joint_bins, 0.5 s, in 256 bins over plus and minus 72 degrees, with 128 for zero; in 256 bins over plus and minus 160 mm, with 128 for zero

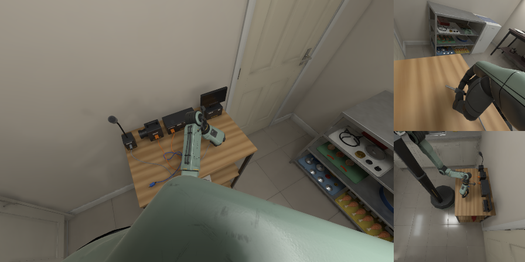R joints 75 23 88 -33 -104 102, 126 -587 933, 13 -27 -95, -99 2 -14, 0, tips 23 44 127, 25 70 130, 8 54 76, -14 52 67. Torso joints 722. Base. Head -71 53. Camera 54 -70 1694, 20 -57 -80, -95 -32 0

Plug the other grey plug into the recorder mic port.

118 125 136 155 140 94 0 128 129 128 128 126 127 128 128 128 128 128 128 128 128 128 128 128 128
